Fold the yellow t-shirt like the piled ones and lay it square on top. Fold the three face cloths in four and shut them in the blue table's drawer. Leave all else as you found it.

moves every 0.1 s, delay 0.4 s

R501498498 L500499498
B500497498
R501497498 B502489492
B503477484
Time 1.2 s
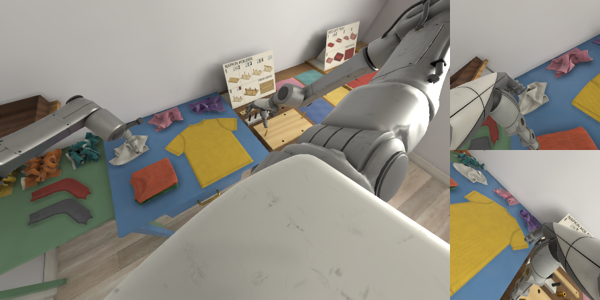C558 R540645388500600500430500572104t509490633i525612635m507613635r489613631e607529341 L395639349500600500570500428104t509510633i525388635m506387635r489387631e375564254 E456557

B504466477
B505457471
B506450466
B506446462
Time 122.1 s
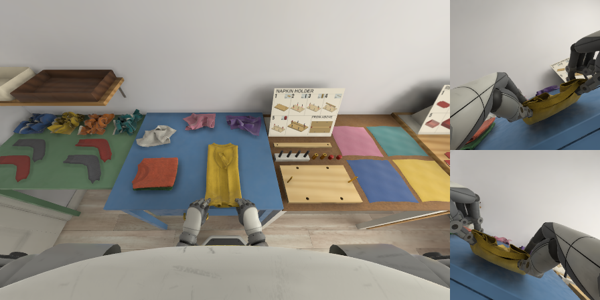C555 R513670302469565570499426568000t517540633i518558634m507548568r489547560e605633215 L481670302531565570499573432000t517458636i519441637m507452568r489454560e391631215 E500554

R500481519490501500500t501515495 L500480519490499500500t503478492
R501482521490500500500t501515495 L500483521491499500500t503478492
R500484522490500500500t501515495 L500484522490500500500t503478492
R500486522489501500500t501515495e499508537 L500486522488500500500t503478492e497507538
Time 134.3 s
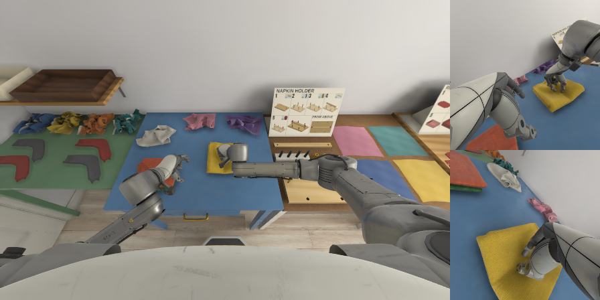C555 R497681361500600500449500586007t516534634i517567636m507547580r489543571e591611306 L456647329526594522487526404047t512492634i516407635m507453581r489456571e379625232 E500554

hold
Ri499501499
R501500500
hold
Rt500499500i499502500
Rt500501500
Rt500506499i500498500m500500498r500500499
Rt501511497i501493498m500500496r500500497
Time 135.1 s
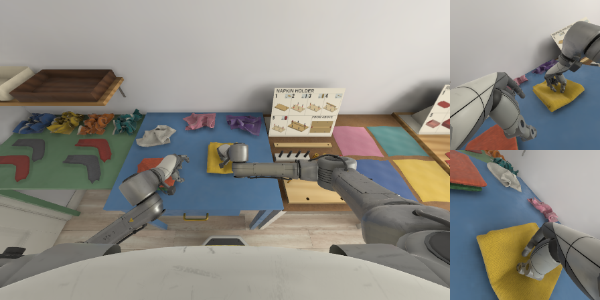C555 R498681362500600500449500586007t516534634i517567635m507547581r489543571e591611306 L456647329526594522487526404047t512492634i516407635m507453581r489456571e379625232 E500554

Rt501512496i502490497
R500500499t500507498i501494498m500500497r500500497
R500501499t499500500i500500501m500500497r500500497
Rt499498501i499503501m500500497r500500497 L501499499
Rt499497501i499504501m500500497r500500497
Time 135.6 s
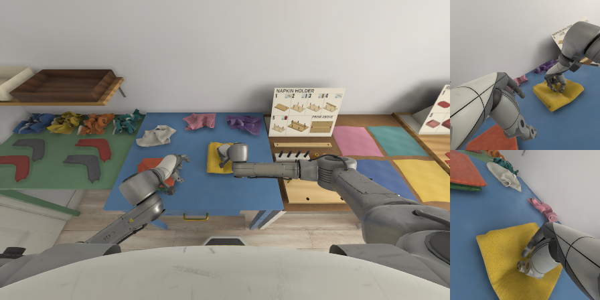C555 R498681362500600500449500586000t517540633i517563634m507547578r489543570e591611306 L456647329526594522487526404047t512492634i516407635m507453581r489456571e379625232 E500554

R501500499t499497501i499503501m500500497r500501498
Rt499497501i499504501m500500499
Rt499497501i499503501m500500501r500501501
Rt499497501i499503501m500500503r500500502
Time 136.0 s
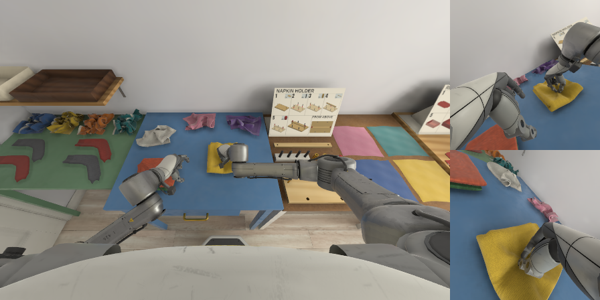C555 R497682362500600500449500586000t517543632i518561633m507547574r489543566e590611306 L457647329526594522487526404047t512492634i516407635m507453581r489456571e379625232 E500554

Rm500500503r500500503
Ri499503501m500500503
Rr500500502
R501500499m500500502r500500502
R501500492
R501501484
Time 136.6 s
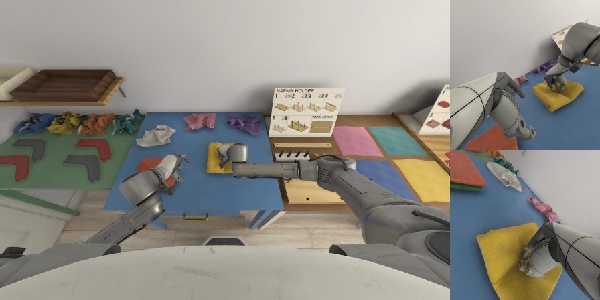C555 R497682362500600500449500586000t517540633i517564634m507547575r489544567e590611306 L457647329526594522487526404047t512492634i516407635m507453581r489456571e379625232 E500554

R501501479m500500501
R500500478r500499501
R500500478
R500501479
R501501479
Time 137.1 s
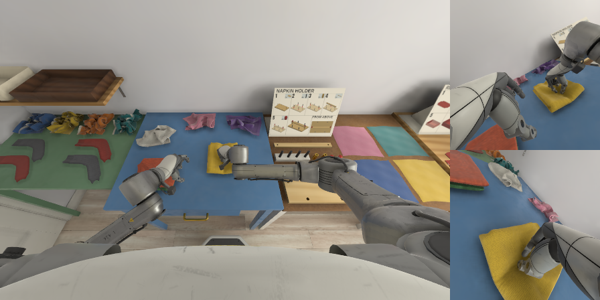C555 R498682359500600500449500586002t517539633i517567635m507547578r489544569e591612304 L457647329526594522487526404047t512492634i516407635m507453581r489456571e379625232 E500554

R501501478t499498501
R501501478
R501501478
R501501479
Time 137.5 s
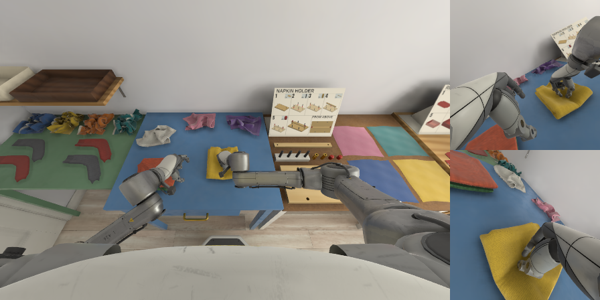C555 R497682351500600500449500586002t517539633i517567635m507547578r489543570e593615300 L457647329526594522487526404047t512492634i516407635m507453581r489456571e379625232 E500554

R501502479i500499500
R500501478
R500501478
R500501477t500499500
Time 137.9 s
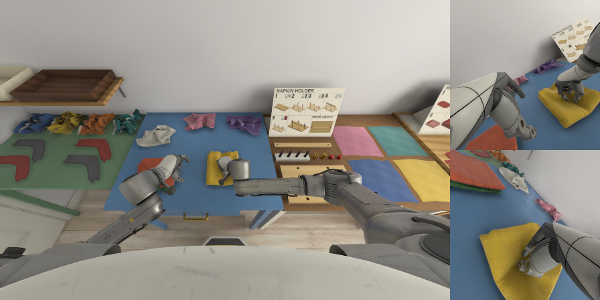C555 R498682342500600501449499586002t517539634i517567635m507547578r489543570e595618296 L457647329526594522487526404047t512492634i516407635m507453581r489456571e379625233 E500554

R501501478
R501501478
R500501479
R500501478
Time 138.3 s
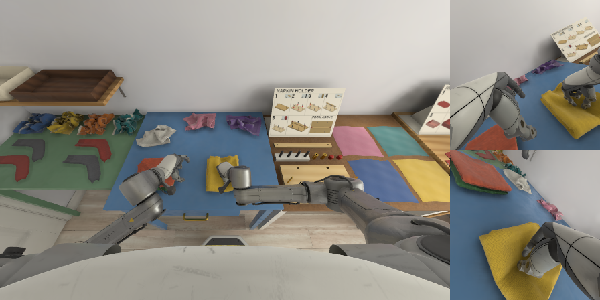C555 R498682334500600500449499586002t517539634i517567635m507547578r489543570e597621291 L457647329526594522487526404047t512492634i516407635m507453581r489456571e379625233 E500554

R500501478
R501501478
R501501478
R500501478
